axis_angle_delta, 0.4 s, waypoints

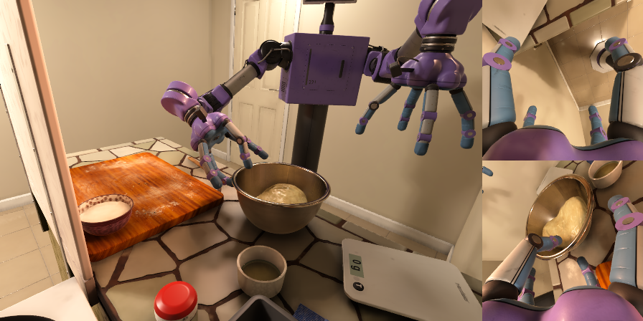R 679 -417 122, 49 67 -56, -34 -44 -83, 58, tips 0 -15 179, 114 0 177, 0 62 179, -114 0 177. L 737 -27 237, 0 0 -100, -45 -89 0, 195, tips 0 110 179, 110 0 179, 0 -110 179, -110 0 179. Camera 1288 -481 384, -92 9 -37, 7 100 5

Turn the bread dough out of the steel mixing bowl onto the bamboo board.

right position: 2.3 3.0 -2.5; rotation: -0.70 -0.21 -0.68 0.3; gripper: 5.8; thumb: 0.0 0.0 0.0; index: 0.0 0.0 0.0; middle: 0.0 0.0 0.0; ring: 0.0 0.0 0.0
left position: 0.0 0.0 0.0; rotation: -1.00 -0.01 -0.06 0.1
